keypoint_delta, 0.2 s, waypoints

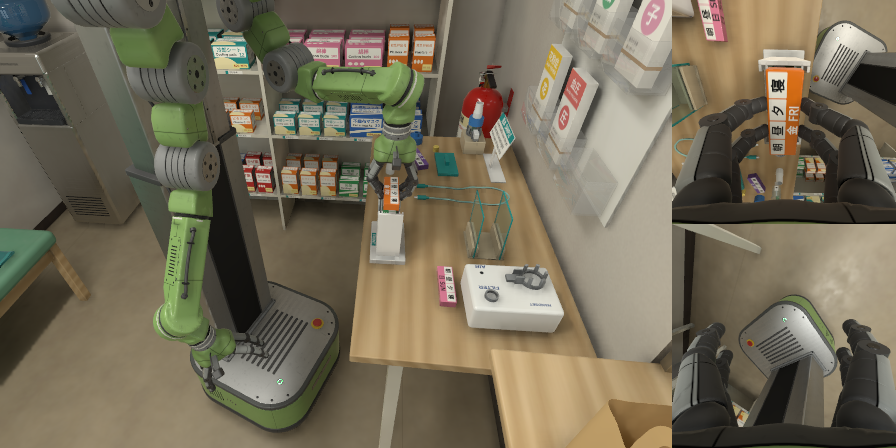R -273 903 513, 26 96 13, -86 29 -42, 126, tips 18 -74 147, 18 74 147, -18 74 147, -18 -74 147. L 116 569 770, -1 100 0, -99 -1 10, 30, tips 18 23 146, 18 -24 146, -18 -24 146, -18 23 146. Base. Camera 1508, -2 66 75, 100 3 0

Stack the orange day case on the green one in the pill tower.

R500500500t500500500i500500500m500500500r500500500 L501504501513501498483501501t500485494i500522492m500522492r500478492 B500500500
